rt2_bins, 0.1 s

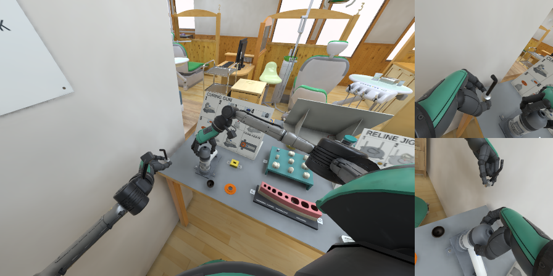R 502 -170 145, 0 0 -100, 23 97 0, 45, tips 15 16 124, 23 76 125, 6 77 125, -10 43 56, -22 42 50. L 479 1 179, 44 -70 -57, -85 -53 -1, 9, tips 15 -31 124, 15 -65 125, 7 -45 65, -10 -42 58, -22 -41 53. Base. Head -20 40. Camera 86 -29 612, 71 -26 -65, -34 -94 0

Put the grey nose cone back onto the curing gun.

0 129 128 128 128 128 92 175 128 128 128 128 128 128 128 128 128 128 128 128 128 128 128 128 128 128 128 128 128 255 128 128 128 128 128 128 128 128 128 128 128 128 128 128 128 128 128 128 128 128
